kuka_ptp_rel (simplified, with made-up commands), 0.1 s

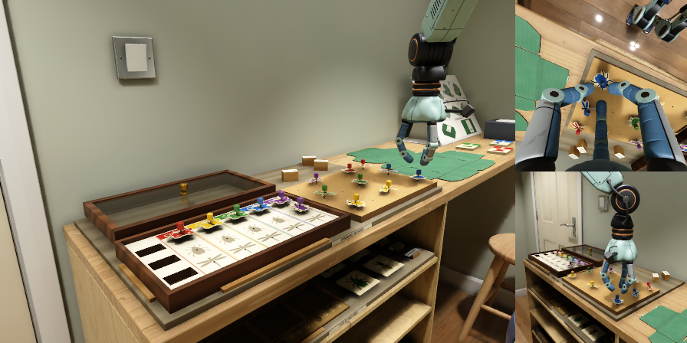R joints 38 19 108 8 46 -126, 345 -280 85, 0 0 -100, 12 99 0, 25, tips 0 -21 146, 18 10 146, -18 11 146. Torso joints 247. Base. Camera -35 561 291, 74 -62 -27, -65 -76 -3

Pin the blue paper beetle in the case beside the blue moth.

PTP_REL {A1 -0.05, A2 -0.01, A3 0.02, A4 -0.01, A5 -0.02, A6 0.06}
GRIP(25.4)
